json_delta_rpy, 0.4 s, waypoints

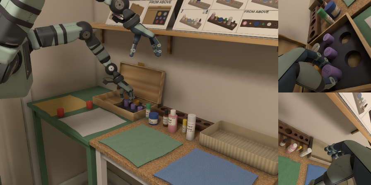R 555 -108 1177, 0 0 -100, 100 0 0, 81, tips 13 -10 103, 18 89 104, 3 90 105, -11 90 102. L 578 295 839, 1 0 -100, -81 59 -1, 21, tips 13 -21 105, 20 -56 106, 6 -55 105, -8 -36 47. Base. Camera 280 -1015 1339, 26 91 -32, 96 -27 1

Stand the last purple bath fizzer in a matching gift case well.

{"right": {"position": {"x": -0.3, "y": 0.5, "z": 0.2}, "rotation": {"roll": 0.0, "pitch": -0.1, "yaw": 0.0}}, "left": {"position": {"x": -0.5, "y": -0.3, "z": -11.0}, "rotation": {"roll": 0.1, "pitch": 0.0, "yaw": 0.0}, "grip": 0.09, "thumb": {"thumb_x": 0.6, "thumb_y": -13.1, "thumb_z": -3.4}, "index": {"index_x": -1.4, "index_y": 8.3, "index_z": -2.1}, "middle": {"middle_x": -0.6, "middle_y": 5.5, "middle_z": -2.1}, "ring": {"ring_x": 0.0, "ring_y": 1.1, "ring_z": 1.0}}, "base": {"forward": 0.2, "left": 0.0, "turn_left": 0.0}}
